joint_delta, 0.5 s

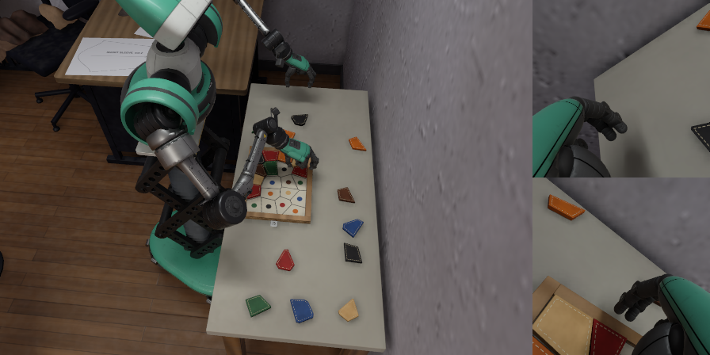R joints 45 33 -79 119 6 -88 81, 403 -28 52, 10 -1 -100, 99 -4 10, 61, tips 14 9 125, 24 85 126, 6 85 126, -10 42 59, -22 41 53. L joints 30 97 -56 133 35 -47 73, 376 339 102, 1 -1 -100, -99 -15 0, 70, tips 15 -4 124, 24 -89 125, 6 -89 126, -10 -41 66, -21 -39 60. Torso joints 348. Base. Camera 372 -967 1196, -6 60 -79, 100 10 0

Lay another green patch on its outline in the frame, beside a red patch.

R520501521532531462485509t501496500i500504500m500504500r500499506l501498506 L500499500500499500500500t500500500m500500500r500500500l499500499 B500500500
